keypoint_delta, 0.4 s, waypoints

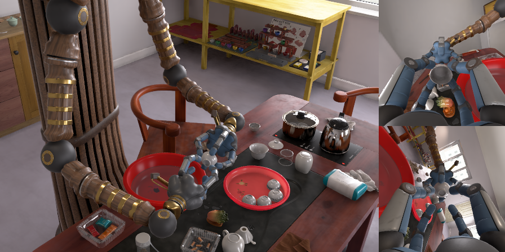R 54 886 1162, 42 0 91, 84 -38 -39, 56, tips 0 -37 179, 38 0 179, 0 38 179, -38 0 179. L 83 887 1229, -41 0 -91, -84 -38 38, 49, tips 0 33 179, 36 0 178, -1 -36 178, -34 0 179. Base. Camera 1108, 1 52 85, 100 -2 0

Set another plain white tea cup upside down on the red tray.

R502500502493503504506497498t500494500i506500500m500506500r495500500 L500499500513507494487495505t500495498i493501497m500507498r507501497 B500500500
